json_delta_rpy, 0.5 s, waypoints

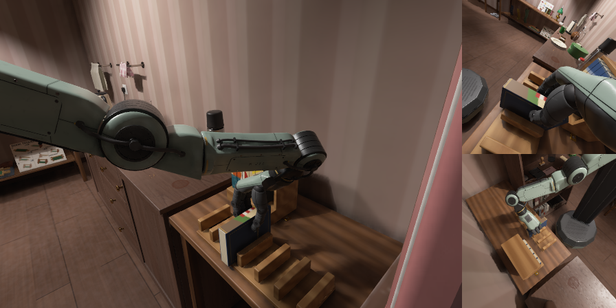R 555 -350 82, -16 7 -98, 39 92 0, 31, tips 20 31 149, 28 81 150, 5 81 150, -16 82 145. Camera 52 -573 525, 81 42 -40, 44 -90 -6

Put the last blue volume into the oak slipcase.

{"arm": {"position": {"x": 0.0, "y": 0.0, "z": 0.1}, "grip": 0.10, "thumb": {"thumb_x": 3.5, "thumb_y": 35.2, "thumb_z": -12.6}, "index": {"index_x": -1.0, "index_y": -18.7, "index_z": -5.7}, "middle": {"middle_x": 0.9, "middle_y": -10.7, "middle_z": -3.6}, "ring": {"ring_x": 0.0, "ring_y": -7.1, "ring_z": 0.0}}}
